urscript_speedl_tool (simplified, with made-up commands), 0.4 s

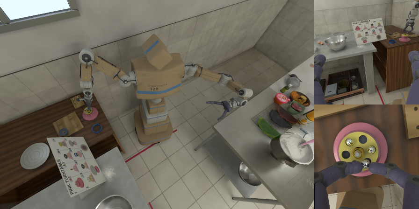R -533 1135 640, -28 95 -11, -38 0 93, 8, tips 0 -14 130, 0 11 131. L 475 867 497, -94 7 -34, -34 5 94, 126, tips 0 75 146, 0 -74 147. Base. Camera 1235, 6 85 52, 100 -7 0

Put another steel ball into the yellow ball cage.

right: speedl(in_tool([-0.013, 0.005, 0.025, 0.00, 0.02, -0.02]), a=5)
right: rq_move(255)
right: set_thumb([0.000, 0.000, 0.000])
right: set_index([0.000, 0.000, 0.000])
left: speedl(in_tool([0.000, 0.000, 0.000, 0.00, 0.00, 0.00]), a=5)
left: rq_move(0)
left: set_thumb([0.000, 0.000, 0.000])
left: set_index([0.000, 0.000, 0.000])
set_base([0.000, 0.000, 0.000])
